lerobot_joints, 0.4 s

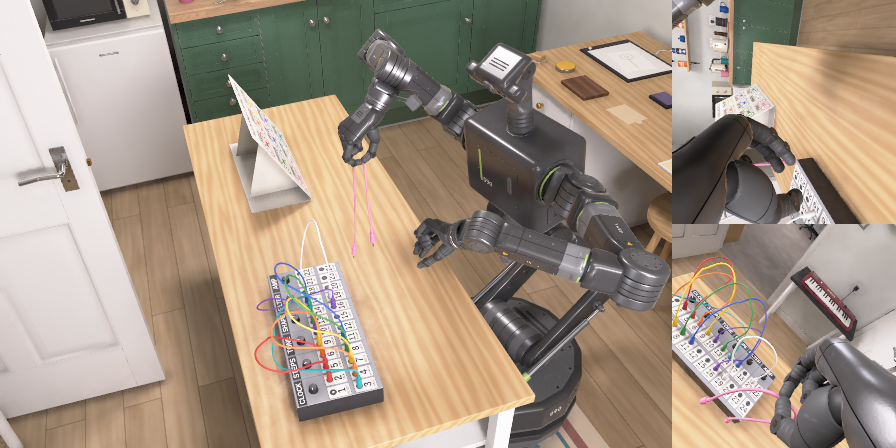R joints 147 17 -96 80 101 -89 63, 506 -26 383, -1 0 -100, 100 -2 -1, 0, tips 18 40 107, 19 52 108, 6 45 62, -10 43 56, -22 42 51. L joints 118 65 -93 119 129 -51 -87, 445 131 187, 56 -32 -76, 50 86 0, 24, tips 15 -27 124, 24 -66 125, 6 -67 125, -10 -40 66, -22 -39 59. Torso joints 179. Base. Camera 1111 1047 1213, -34 -70 -63, -87 49 -6
{"right_j1.pos": 147.4, "right_j2.pos": 17.1, "right_j3.pos": -96.1, "right_j4.pos": 80.4, "right_j5.pos": 100.6, "right_j6.pos": -89.5, "right_j7.pos": 63.4, "right_grip.pos": 0, "right_thumb_x.pos": 18.3, "right_thumb_y.pos": 39.7, "right_thumb_z.pos": 106.7, "right_index_x.pos": 19.1, "right_index_y.pos": 51.6, "right_index_z.pos": 108.1, "right_middle_x.pos": 6.4, "right_middle_y.pos": 45.1, "right_middle_z.pos": 62.5, "right_ring_x.pos": -10.1, "right_ring_y.pos": 43.3, "right_ring_z.pos": 55.9, "right_little_x.pos": -22.1, "right_little_y.pos": 42.0, "right_little_z.pos": 50.9, "left_j1.pos": 118.1, "left_j2.pos": 64.7, "left_j3.pos": -93.5, "left_j4.pos": 118.8, "left_j5.pos": 128.6, "left_j6.pos": -50.9, "left_j7.pos": -87.0, "left_grip.pos": 26, "left_thumb_x.pos": 15.0, "left_thumb_y.pos": -27.0, "left_thumb_z.pos": 124.2, "left_index_x.pos": 23.7, "left_index_y.pos": -66.4, "left_index_z.pos": 125.4, "left_middle_x.pos": 6.4, "left_middle_y.pos": -66.6, "left_middle_z.pos": 125.0, "left_ring_x.pos": -10.3, "left_ring_y.pos": -40.0, "left_ring_z.pos": 66.0, "left_little_x.pos": -21.6, "left_little_y.pos": -39.2, "left_little_z.pos": 59.4, "t1.pos": 178.6, "forward.pos": 0.0, "left.pos": 0.0, "turn_left.pos": 0.0}

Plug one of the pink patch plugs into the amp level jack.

{"right_j1.pos": 147.4, "right_j2.pos": 18.6, "right_j3.pos": -95.9, "right_j4.pos": 86.8, "right_j5.pos": 100.3, "right_j6.pos": -88.8, "right_j7.pos": 68.3, "right_grip.pos": 0, "right_thumb_x.pos": 20.6, "right_thumb_y.pos": 60.8, "right_thumb_z.pos": 91.1, "right_index_x.pos": 24.2, "right_index_y.pos": 31.9, "right_index_z.pos": 92.1, "right_middle_x.pos": 6.4, "right_middle_y.pos": 45.1, "right_middle_z.pos": 62.4, "right_ring_x.pos": -10.2, "right_ring_y.pos": 43.5, "right_ring_z.pos": 55.6, "right_little_x.pos": -21.4, "right_little_y.pos": 41.4, "right_little_z.pos": 50.6, "left_j1.pos": 117.6, "left_j2.pos": 63.1, "left_j3.pos": -94.7, "left_j4.pos": 121.4, "left_j5.pos": 123.9, "left_j6.pos": -45.9, "left_j7.pos": -82.3, "left_grip.pos": 25, "left_thumb_x.pos": 15.0, "left_thumb_y.pos": -26.6, "left_thumb_z.pos": 124.1, "left_index_x.pos": 23.6, "left_index_y.pos": -66.9, "left_index_z.pos": 125.5, "left_middle_x.pos": 6.5, "left_middle_y.pos": -66.8, "left_middle_z.pos": 125.0, "left_ring_x.pos": -10.3, "left_ring_y.pos": -39.9, "left_ring_z.pos": 66.0, "left_little_x.pos": -20.7, "left_little_y.pos": -39.3, "left_little_z.pos": 59.9, "t1.pos": 178.6, "forward.pos": 0.0, "left.pos": 0.0, "turn_left.pos": 0.0}
